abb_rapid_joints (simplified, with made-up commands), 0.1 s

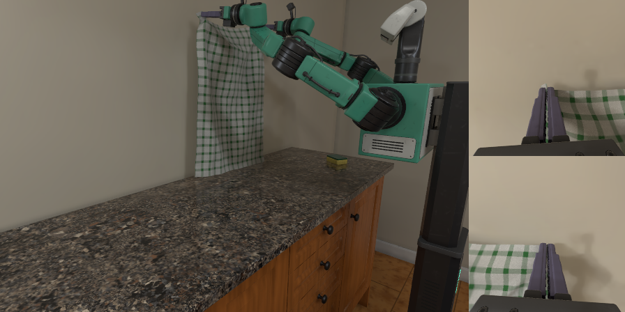R joints 121 25 -90 61 37 -42 -119, 714 -159 660, 99 0 12, 0 -100 0, 2. L joints 125 26 -100 61 37 -44 -112, 714 190 658, 99 11 12, 11 -99 0, 2. Torso joints 828. Camera -171 1014 405, 65 -72 -24, -75 -67 0
T_ROB_R: MoveAbsJ [120.6,24.7,-90.4,60.7,36.7,-41.9,-118.8], v10, fine, tool0;
T_ROB_R: g_MoveTo 2.4;
T_ROB_L: MoveAbsJ [125.3,26.1,-100.2,61.4,36.8,-43.7,-112.0], v10, fine, tool0;
T_ROB_L: g_MoveTo 2.4;
Set_torso [828.0];

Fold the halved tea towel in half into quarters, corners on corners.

T_ROB_R: MoveAbsJ [121.7,27.7,-89.6,66.8,38.6,-46.1,-119.4], v300, fine, tool0;
T_ROB_L: MoveAbsJ [126.8,29.0,-99.5,67.1,38.9,-47.5,-113.1], v300, fine, tool0;
T_ROB_L: g_MoveTo 2.6;
